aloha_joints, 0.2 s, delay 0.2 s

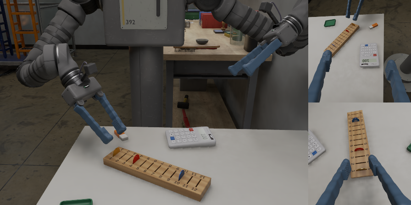R joints 32 31 -36 110 -146 84 -41, 549 -49 90, 32 62 -71, 89 -46 0, 42. L joints 1 60 16 119 -102 100 -98, 419 301 229, 22 -75 -63, -96 -4 -29, 124. Camera 1187 92 445, -92 -5 -39, -5 100 0
[0.016, 1.049, 0.277, 2.082, -1.786, 1.745, -1.714, 1.00, 0.554, 0.533, -0.635, 1.913, -2.541, 1.468, -0.713, 0.34]

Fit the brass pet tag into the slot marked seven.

[0.015, 1.048, 0.277, 2.081, -1.786, 1.745, -1.715, 1.00, 0.534, 0.520, -0.643, 1.890, -2.554, 1.437, -0.714, 0.34]
